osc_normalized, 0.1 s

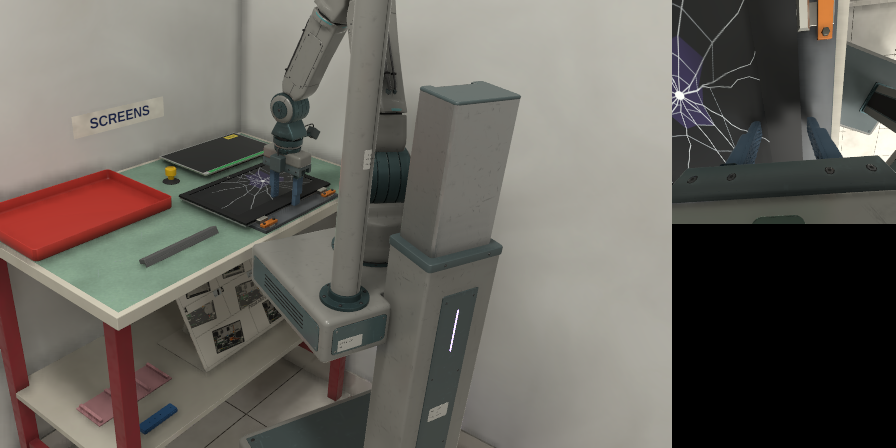R 386 32 30, 1 1 -100, -92 -40 -1, 56. Base. Camera -849 686 669, 75 -49 -45, -51 -86 8

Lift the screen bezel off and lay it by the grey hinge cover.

[-0.002, 0.002, 0.000, 0.000, 0.000, 0.000, 0.71, 0.000, 0.000, 0.000]
